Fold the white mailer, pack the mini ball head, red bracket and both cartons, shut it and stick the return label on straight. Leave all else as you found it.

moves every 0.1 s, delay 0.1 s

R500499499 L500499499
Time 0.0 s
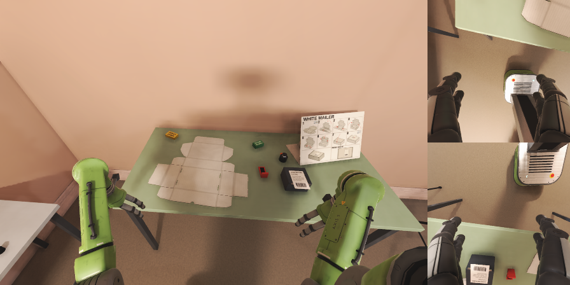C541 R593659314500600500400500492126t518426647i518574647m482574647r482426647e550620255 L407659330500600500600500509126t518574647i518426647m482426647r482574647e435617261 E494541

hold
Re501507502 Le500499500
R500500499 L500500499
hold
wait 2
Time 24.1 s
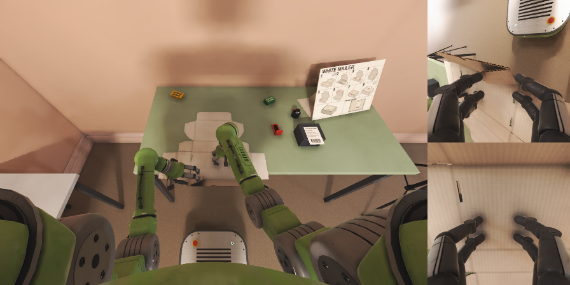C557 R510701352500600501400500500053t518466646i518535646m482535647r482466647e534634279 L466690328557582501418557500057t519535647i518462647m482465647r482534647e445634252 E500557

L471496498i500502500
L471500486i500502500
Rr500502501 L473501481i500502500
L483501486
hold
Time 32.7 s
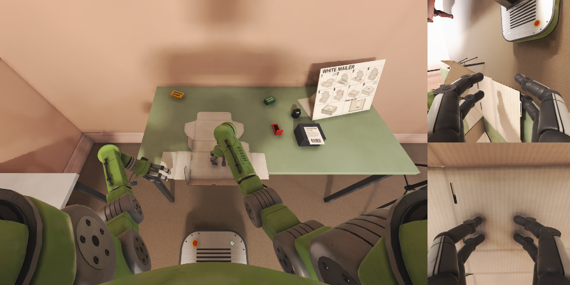C557 R508701352500600501400500502052t518465646i518534646m482535646r482466646e533634279 L435694329570571489430570512053t519534647i518465647m482465647r482535647e431629273 E500557

L517460506
Ri500505502m500501501 L522461505r500498500
L526464504
Ri500506502 L531468503r500496499
L536472503
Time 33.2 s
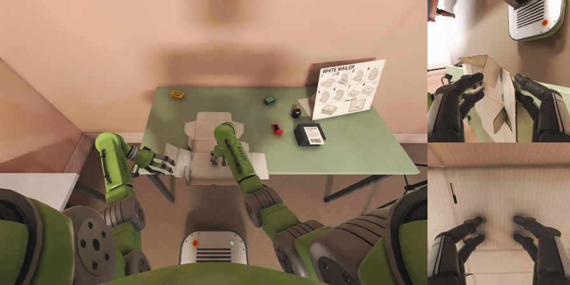C557 R508701352499600501400499502052t518466646i518533646m482535647r482466646e534634279 L446674331569571490430570511053t519534647i518465647m482465647r482537647e437620268 E500557

L540477502
Rr500497502 L542482501r500496500
Ri500507502e500501499 L544488501r500496500e511504490
Rm500500501 L545494501e510507491
Re500502499 L543501500e509509492
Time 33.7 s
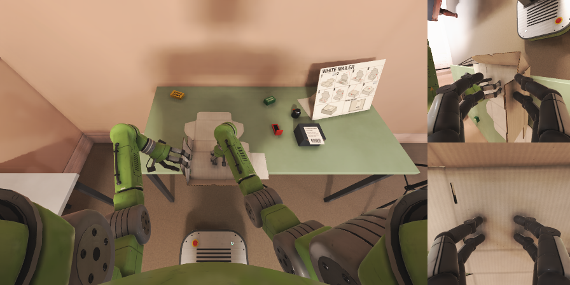C557 R508701352499600501400499502052t518466646i518534647m482535647r482466647e534634279 L467665331569571489430570512053t519534647i518465647m482465647r482534647e443620263 E500557

Rm500499500 L532504500
L499502501
Ri500507501r500496501 L468499502
L454501502
L452506501r500501500
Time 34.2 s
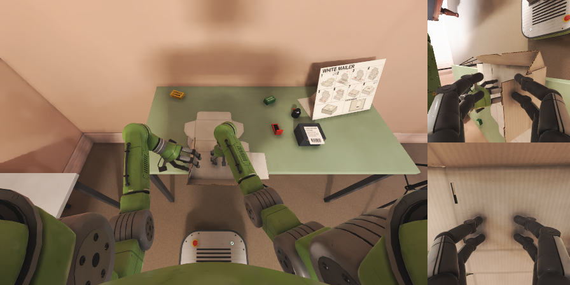C557 R508700352499600501400499502052t518466646i518534647m482535647r482466647e533633279 L468664331570571489430571511053t519534647i518465647m482465647r482532646e442620264 E500557

L452512501
Rr500496501 L453516501
Ri500508501m500499499 L455516501r500502500
L458511501
Rm500498500 L467495501500500502500
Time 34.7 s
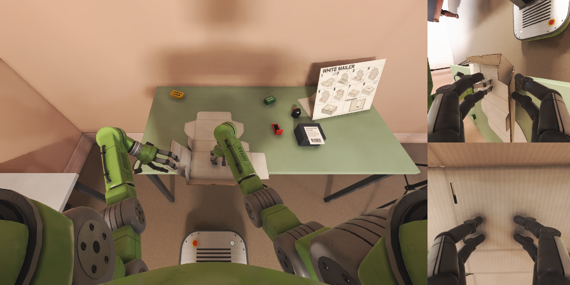C557 R508700352499600501400499502052t518466646i518534646m482535646r482466646e534633279 L445671331571570489431571511053t519534647i518465647m482465647r482533646e434618271 E500557

Ri500508502m500499500 L479478501500500503500
Rr500495502 L503468501500500505500
L520470500500500505500
Rm500501500 L519482500
Ri500509502 L508494501500501501500
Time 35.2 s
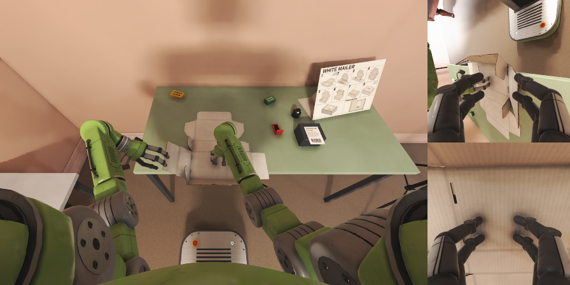C557 R508700352500600501400500502052t518466646i518534646m482534646r482466646e533633280 L442659331566574490426567512053t519534647i518465647m482465647r482534646e435610269 E500557

hold
Ri500508502
hold
Rr500494502
R504498496499501501500 L514503511500498509500
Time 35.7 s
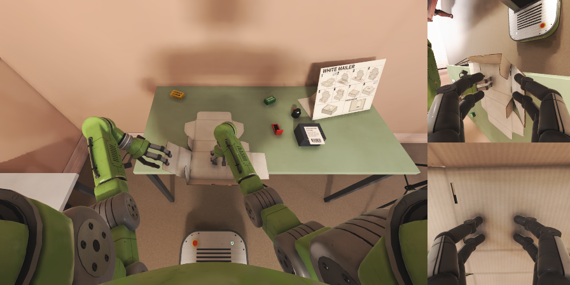C557 R508700352500600501400500502052t518466646i518534646m482534646r482466646e534633279 L443659331566574490427567512053t519534647i518465647m482465647r482534646e436610269 E500557

R507480494499501502500 L535508529501495523500e519514500
R516461488500500507500i500502501 L551512540503493532500
R528451479500500512500i500495499r500503499 L555513541504492534500
R539456473500498516500i500493498r500504498 L554518533504493531500
R545467474499496518500r500504498 L551527523504495526500
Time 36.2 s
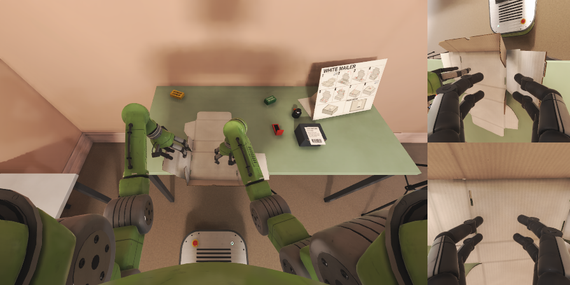C557 R516685345488599501401488502057t518466646i518539648m482535646r482462648e541633267 L462665346528596496404528505053t519534647i518465647m482465647r482534646e447616273 E500557

R552482476498493520500e521501484 L546540513503497520500e516507509
R559497479497490521500r500501500 L540550506502498514500
R557507476497488520500 L530557501502499509500
R549512470497487517500 L517558500
R535515459498487513500e509491491 L506551498e503522501
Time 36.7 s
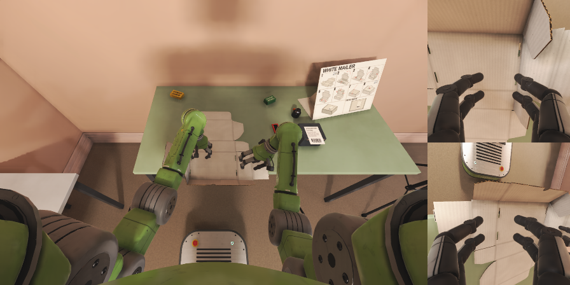C557 R542680332454589494412453488053t518466646i518535646m482535646r482465647e550632262 L481689352500600499400500502053t519534647i518465647m482465647r482534646e457622279 E500557

R520518448498486508500e500489480 L501539497e501519501
R508521448499487504500e494493477 L499523497
R503525458499489501500e493500482
R501525483e497506494 L498511496499500500500
R501520510500501498500
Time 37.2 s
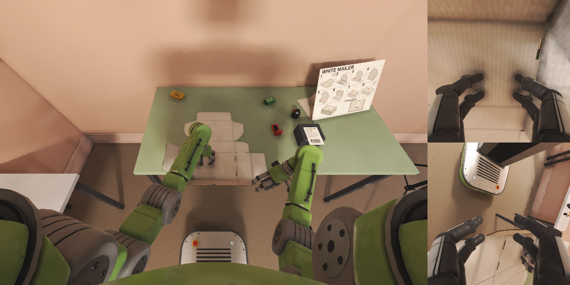C557 R550692311447583481422444472053t518466646i518535646m482535646r482466647e549632255 L482702354500600501400500502053t518534647i518466646m482466646r482534646e458627282 E500557

R501509529500507497500 Lr500500501
R499497535500512497500 Li500499501
R492494536500516497500m500497501 Lt500499500m500499501
R488494535501518498500m500497501
R480497530501517500500 Lt500498500i500498502m500498501
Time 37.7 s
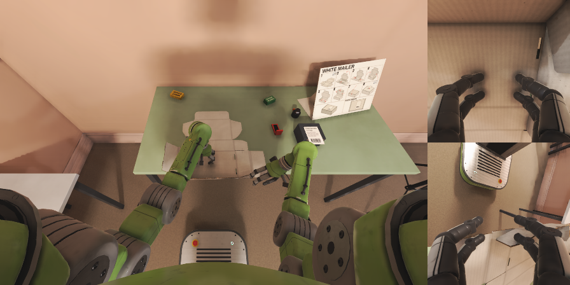C557 R549693326447585491417447486053t518466646i518535646m482535646r482466647e551632262 L482701353500600501400500502053t519536647i518467646m482467646r482536646e457627281 E500557

R472497525500515500500 Li500497502r500498501
R467496521500510501500 Lr500497501
R466495518500505503500m500501501
R468495509501502504500 Lm500497501
R470496496501501503500m500502500 Li500496502
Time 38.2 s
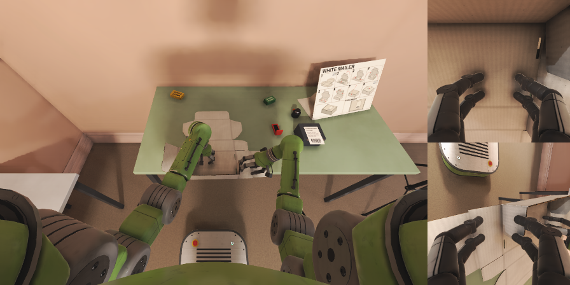C557 R534691338445583501417445502050t518466646i518532646m482533647r482466647e549632263 L482701354500600501400500502052t519535647i518467646m482466647r482536647e457627281 E500557

R475499483i500503501 Lt500498499r500497500
R481500476500500501500 Lr500496500
R485502473i500503501
R488504473 Lt500501501m500497501
R498501487 Li500495502
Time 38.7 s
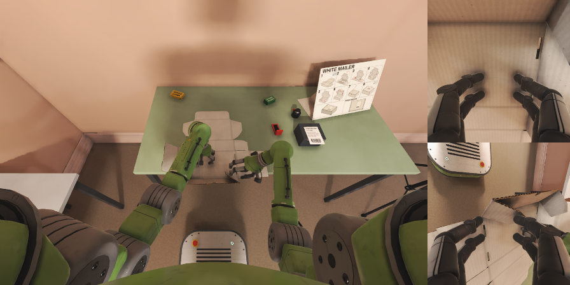C557 R523691328443582501418443502052t518466646i518534647m482534647r482466647e545634250 L482701354501600501400501502050t519533646i518466646m482466647r482535646e457627281 E500557

R513493507i500502500
R524491513 Lt500501500m500497500r500496500
R528494504i500499500
R529499490i500498500 L499512495t500502500m500497500
R530501481 Lr500495501
